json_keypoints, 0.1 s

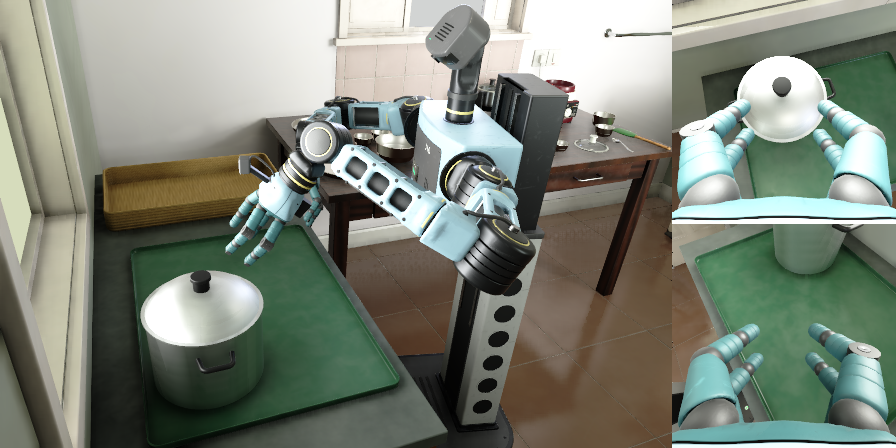R 421 6 153, 22 70 -67, 95 -30 0, 50, tips 19 -33 131, 19 33 131, -19 33 131, -19 -33 131. L 528 337 293, 62 -2 -79, -3 -100 0, 69, tips 19 43 131, 19 -43 131, -19 -43 131, -19 43 131. Base. Camera 490 1137 767, -13 -86 -49, -99 12 4
{"right": {"points": [394.3, -78.7, 233.5, 387.6, 16.4, 152.6, 454.5, -4.8, 152.6], "thumb": [18.6, -33.2, 131.3], "index": [18.6, 33.3, 131.2], "middle": [-18.6, 33.1, 131.5], "ring": [-18.6, -32.7, 131.2]}, "left": {"points": [453.7, 339.6, 387.0, 526.4, 292.4, 292.7, 529.3, 381.7, 292.6], "thumb": [18.7, 42.9, 131.2], "index": [18.6, -42.7, 131.1], "middle": [-18.6, -43.0, 131.5], "ring": [-18.6, 43.0, 131.3]}, "base": [0.0, 0.0, 0.000]}

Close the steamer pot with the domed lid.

{"done": true}
